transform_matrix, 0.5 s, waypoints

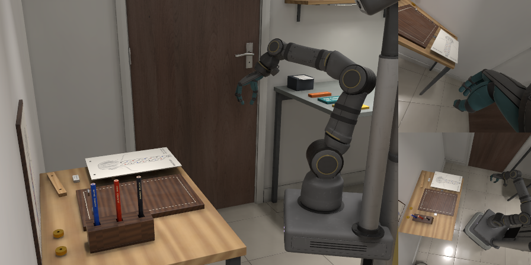R 322 -208 207, 0 0 -100, 100 0 0, 19, tips 13 23 105, 18 54 106, 3 55 105. Base. Camera 225 1333 613, 17 -93 -32, -99 -17 -1
matrix: -0.001 1.000 0.002 0.322 1.000 0.001 0.000 -0.208 0.000 0.002 -1.000 0.207; gripper: 0.019; thumb: 0.013 0.023 0.105; index: 0.018 0.054 0.106; middle: 0.003 0.055 0.105
base: 0.000 0.000 0.000

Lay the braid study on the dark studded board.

gripper: 0.013; thumb: 0.013 0.026 0.105; index: 0.018 0.053 0.106; middle: 0.003 0.052 0.105
